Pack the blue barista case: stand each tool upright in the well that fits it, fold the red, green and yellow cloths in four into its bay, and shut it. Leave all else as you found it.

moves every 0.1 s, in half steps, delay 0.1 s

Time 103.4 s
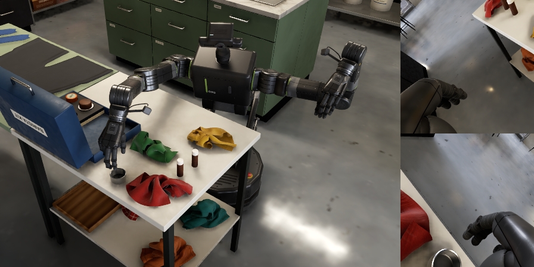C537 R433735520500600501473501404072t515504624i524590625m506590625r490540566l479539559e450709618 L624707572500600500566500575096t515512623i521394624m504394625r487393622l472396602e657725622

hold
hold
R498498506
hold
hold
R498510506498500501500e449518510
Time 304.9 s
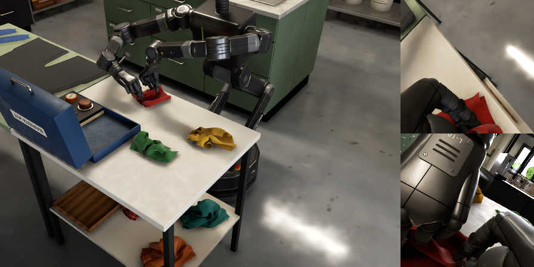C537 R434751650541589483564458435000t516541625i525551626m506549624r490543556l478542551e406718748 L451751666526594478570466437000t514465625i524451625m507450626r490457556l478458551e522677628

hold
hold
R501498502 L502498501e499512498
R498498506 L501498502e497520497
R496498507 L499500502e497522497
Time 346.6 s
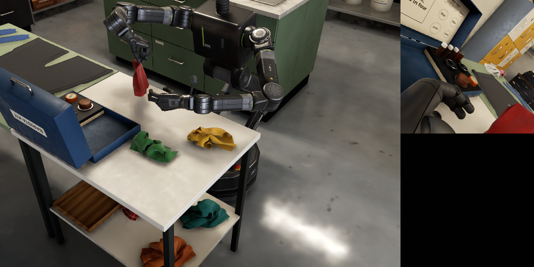C537 R438707655500600500587500549000t514539625i521546624m507551626r490543556l478541551e416676713 L460723616452518586587500549046t515484624i524423625m506422625r490460566l479461559e579723611

hold
hold
L493494502496504501500t500501500i500498500m500499500
L487492502492508498500t500505500i500495500m500495500
L476486503487514496500i500495500
L470484504483518495500
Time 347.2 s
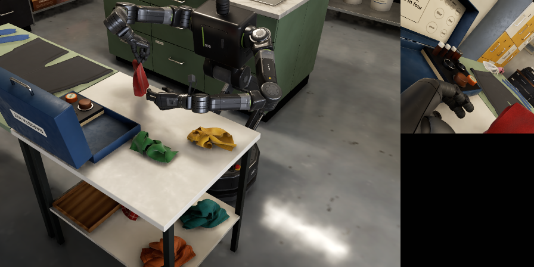C537 R438707655500600500587500549000t514539625i521546624m507551626r490543556l478541551e416676713 L459722616455521587589500545052t515487624i524420625m506419625r490460566l479461559e577722611

L465480505481522494500
L465482505481522493500
L467482505481520493500e429458500
L467482507481520494500e426456505
L467482505481522494500e421458513
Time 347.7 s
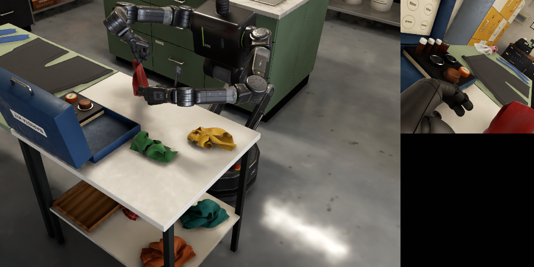C537 R438707655500600500587500549000t514539625i521546624m507551626r490543556l478541551e416676713 L451719617474537589596501528056t515489624i524418625m506418625r490460566l479461559e560714610

L467484507481522494500e418458518
L466486515481520494500
L466488525480520498500
L468490532479522500500
L468490532479520500500
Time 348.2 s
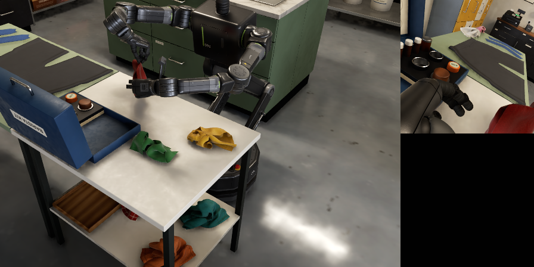C537 R438707655500600500587500549000t514539625i521546624m507551626r490543556l478541551e416676713 L442717620492553585600501509056t515489624i524418625m506418625r490460566l479461559e541704614

L466492532480520498500
L468492530482520499500
L474492526484518499500
L484494520487512500500
L495496511494506500500
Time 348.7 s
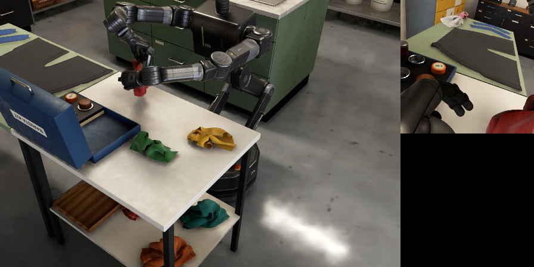C537 R438707655500600500587500549000t514539625i521546624m507551626r490543556l478541551e416676713 L434716627506566575600500492056t515489624i524418625m506418625r490460566l479461559e524695624

hold
L504498501
hold
hold
hold
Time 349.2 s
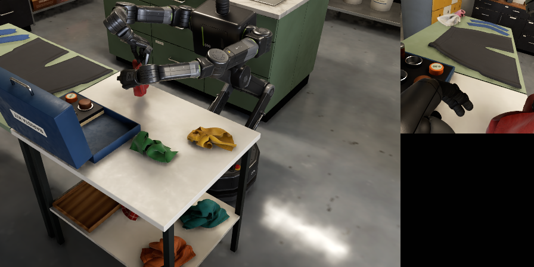C537 R438707655500600500587500549000t514539625i521546624m507551626r490543556l478541551e416676713 L434716627507567574600500490056t515489624i524418625m506418625r490460566l479461559e520693627

hold
hold
hold
hold
hold
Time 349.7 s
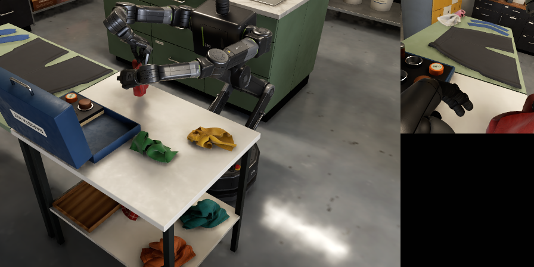C537 R438707655500600500587500549000t514539625i521546624m507551626r490543556l478541551e416676713 L434716627507567574600500490056t515489624i524418625m506418625r490460566l479461559e520693627

hold
hold
hold
hold
hold
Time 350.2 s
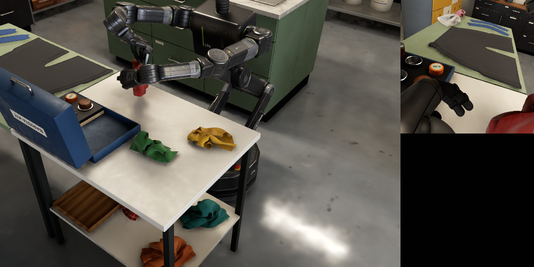C537 R438707655500600500587500549000t514539625i521546624m507551626r490543556l478541551e416676713 L434716627507567574600500490056t515489624i524418625m506418625r490460566l479461559e520694627

hold
hold
L506500508498502501500t500497500i500503500m500503500
L506504516t500494500m500502500r500500499
L506508523496504501500t500498500i500502500m500502500
L505510526496504501500t500495500i500502500m500503500
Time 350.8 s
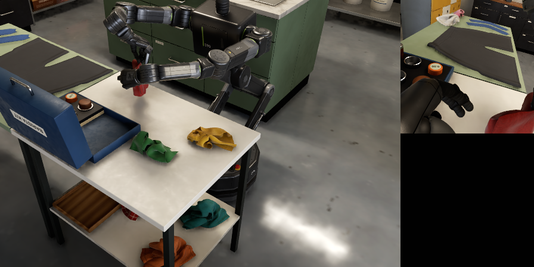C537 R438707655500600500587500549000t514539625i521546624m507551626r490543556l478541551e416676713 L434716628508568573599500489051t515486624i524420625m506419625r490460566l479461559e522694626

L504512528496504501500t500501500i500501500m500501500
L504514530496506501500i500500501
L506514529496506501500i500499500
L506514529498508501500
L509516526500508500500
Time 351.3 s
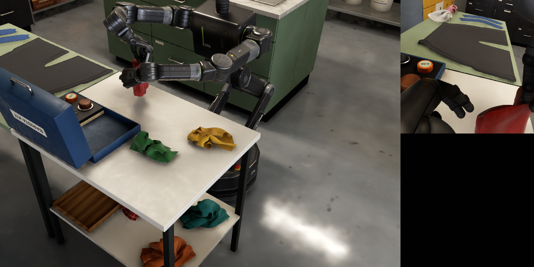C537 R438707655500600500587500549000t514539625i521546624m507551626r490543556l478541551e416676713 L434720635511570570599500485050t515485624i524421626m506421625r490460566l479461559e525698623

L509516528500510500500e498506501
L509516526500508500500
L510514524500508500500
L509512519500508500500
L508510515
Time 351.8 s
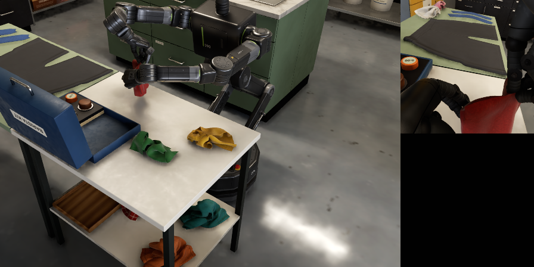C537 R438707655500600500587500549000t514539625i521546624m507551626r490543556l478541551e416676713 L436725641516571569597500478050t515486624i524421625m506421625r490460566l479461559e525700623

L505504510
hold
hold
hold
hold
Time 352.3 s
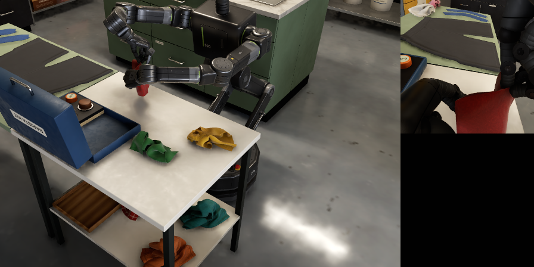C537 R438707655500600500587500549000t514539625i521546624m507551626r490543556l478541551e416676713 L436726643518571569597500475050t515486624i524421625m506421625r490460566l479461559e526701623

hold
L504498499
hold
hold
hold
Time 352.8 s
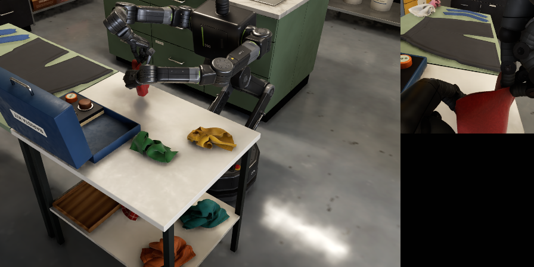C537 R438707655500600500587500549000t514539625i521546624m507551626r490543556l478541551e416676713 L437727643518571569597500475050t515486624i524421625m506421625r490460566l479461559e526701622

hold
hold
hold
hold
Lt500498500i500502500m500502500
Lt500495500i500505500m500505500
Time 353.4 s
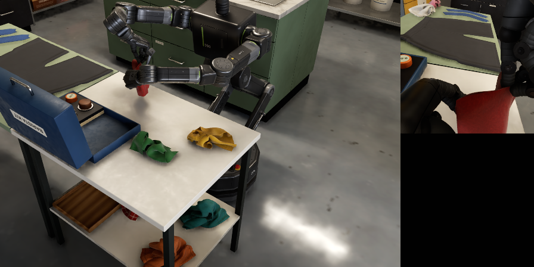C537 R438707655500600500587500549000t514539625i521546624m507551626r490543556l478541551e416676713 L437727643518571569597500475050t515486624i524421625m506421625r490460566l479461559e526701622

Lt500495500m500505500
Lt500496500i500505500m500505500
Lt500496500i500505500m500505500
Lt500496500i500505500m500505500
Lt500496500i500505500m500505500
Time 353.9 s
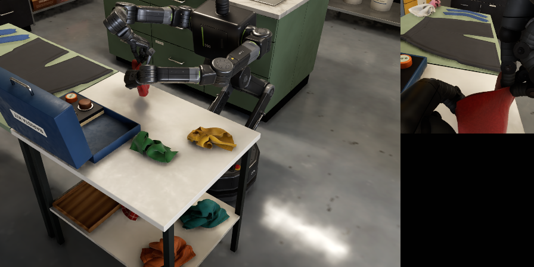C537 R438707655500600500587500549000t514539625i521546624m507551626r490543556l478541551e416676713 L437727643518571569597500475037t515480624i524427625m506428625r490460566l479461559e526701622

Lt500496500i500505500m500505500
Lt500496500i500505500m500505500
Lt500496500i500505500m500505500
Lt500496500i500505500m500505500
Lt500495500i500505500m500505500
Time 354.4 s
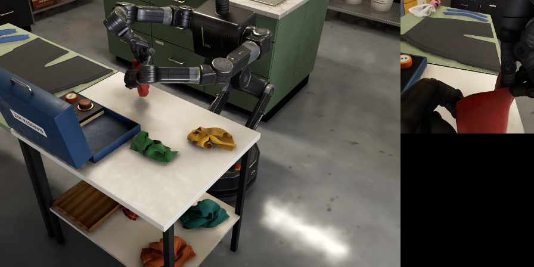C537 R438707655500600500587500549000t514539625i521546624m507551626r490543556l478541551e416676713 L437727643518571569597500475023t515474624i524435625m506436625r490460566l479461559e526701622

Lt500495500i500505500m500505500
Lt500495500i500505500m500505500
Lt500495500i500505500m500506500
Lt499495500i500505500m500506500
Lt499495500i500506500m500506500
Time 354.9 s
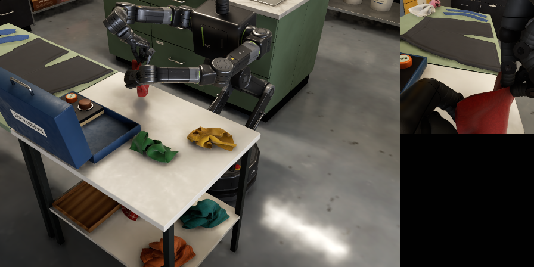C537 R438707655500600500587500549000t514539625i521546624m507551626r490543556l478541551e416676713 L437727643518571569597500475008t516467625i524443626m506444626r490460566l479461559e526701622

Lt500495500i500506500m500506500
Lt500494500i500507499m500506500
Lt500492499m500505499
Lt501487496i498507497m499507496
Lt502476491i496512495m498513493r500500497l500500498
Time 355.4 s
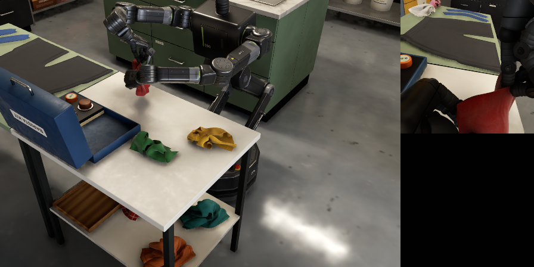C537 R438707655500600500587500549000t514539625i521546624m507551626r490543556l478541551e416676713 L437727643518571569597500475001t515465626i525449626m507449628r490460566l479461559e526701622

Lt503468486i494516493m498517490
Lr500500497l501500497
Lr500500497
Ll501499498
Lr500500497l500500498
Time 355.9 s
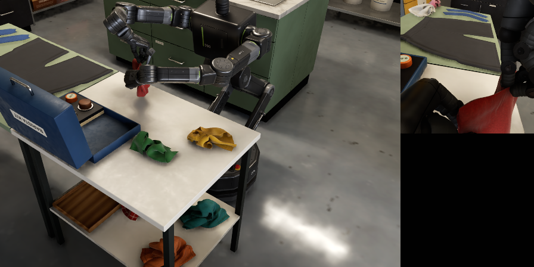C537 R438707655500600500587500549000t514539625i521546624m507551626r490543556l478541551e416676713 L437727643518571569597500475000t514464626i522449626m505450627r490460562l479461556e526701622

Ll500500498
Lr500499497l500500498
Ll500499498
Lr500499498
Lr500499498l500499499
